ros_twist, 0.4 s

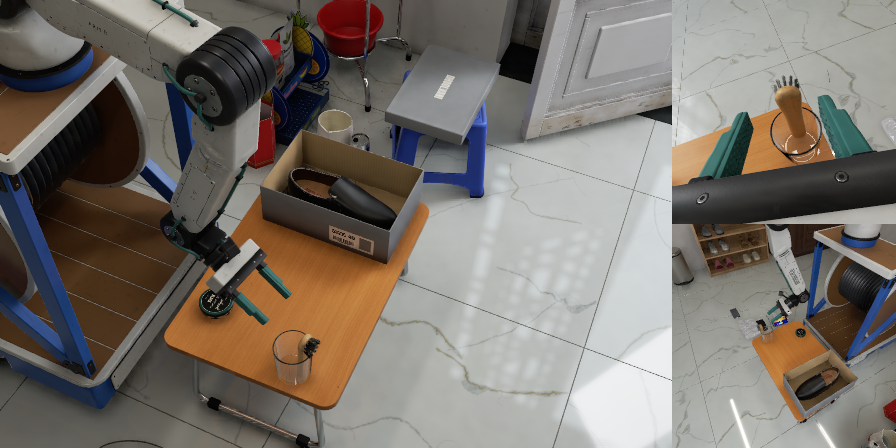R 714 -106 475, 85 -14 -50, -16 -99 0, 62. Camera 1188 -877 1749, -27 60 -76, 91 42 1

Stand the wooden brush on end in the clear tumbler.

finished: true
